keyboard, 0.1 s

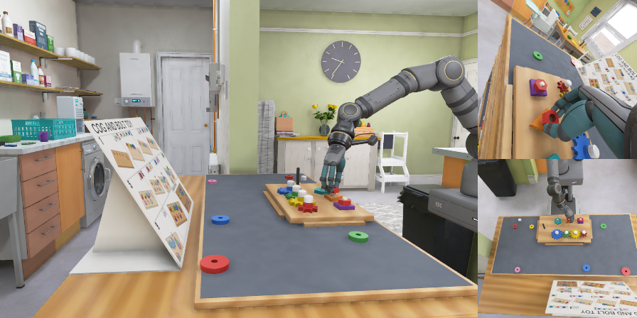R 255 196 841, 0 100 0, -67 0 -74, 22, tips 13 21 104, 17 56 105, 3 55 105. Base. Camera 265, 0 14 99, 100 -1 0

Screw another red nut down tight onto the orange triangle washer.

> e7 x15 thumb 0 -1 1
